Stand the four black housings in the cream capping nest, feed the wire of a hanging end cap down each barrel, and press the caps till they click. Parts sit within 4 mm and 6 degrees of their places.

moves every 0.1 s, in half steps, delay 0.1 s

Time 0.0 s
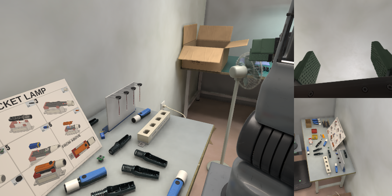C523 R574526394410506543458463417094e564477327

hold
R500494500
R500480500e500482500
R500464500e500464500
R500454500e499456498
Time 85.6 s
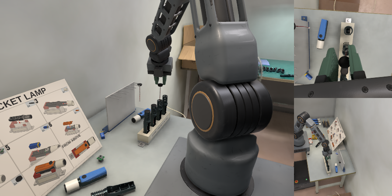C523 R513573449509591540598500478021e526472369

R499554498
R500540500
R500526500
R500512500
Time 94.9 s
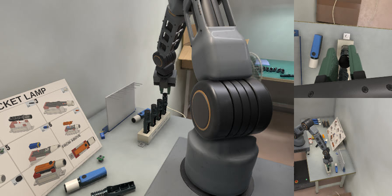C523 R519586462509591541598499479021e527480382

R500514500
R500516500
R500514500
hold
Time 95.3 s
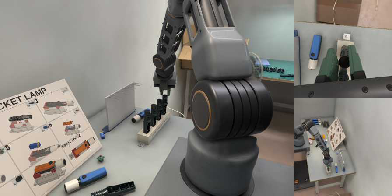C523 R519587462509590542598500479021e527481383

hold
R500504500
R500496500
R500494500
hold
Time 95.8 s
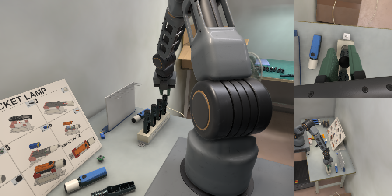C523 R519587462509591541598500479021e527481383

hold
hold
R500502500500500500510
R500506500500500500509
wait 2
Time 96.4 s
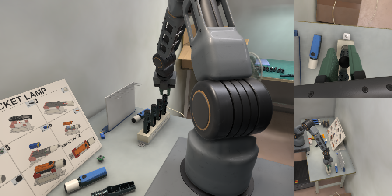C523 R519587462509591541598500479021e527481383

hold
hold
hold
hold
R502486499
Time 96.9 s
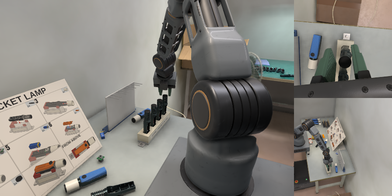C523 R519588462509591541598500479030e527481383

R506472493
R518458480
R532454465
R546456451
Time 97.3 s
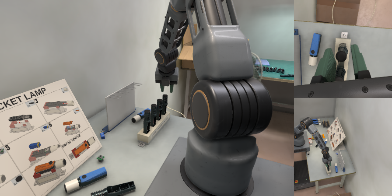C523 R523580458509591541598500479030e529476376

R555464443
R549476449
R538486460
R523494476
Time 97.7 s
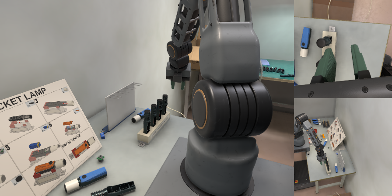C523 R532574448509590542598500479030e533471367

R512496487
R506498493
hold
hold
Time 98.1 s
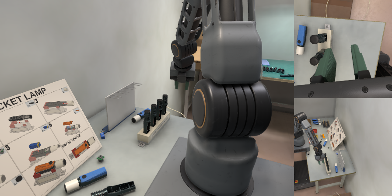C523 R535573445509591541598500479030e534469364

hold
hold
hold
hold
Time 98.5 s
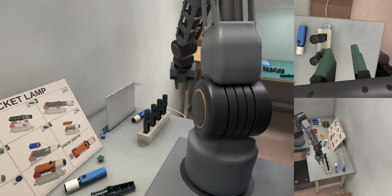C523 R535573446509591541598500479030e534469364

hold
hold
hold
hold
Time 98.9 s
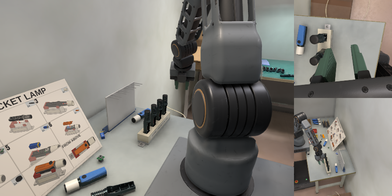C523 R535573446509591541598500479030e534469364

done
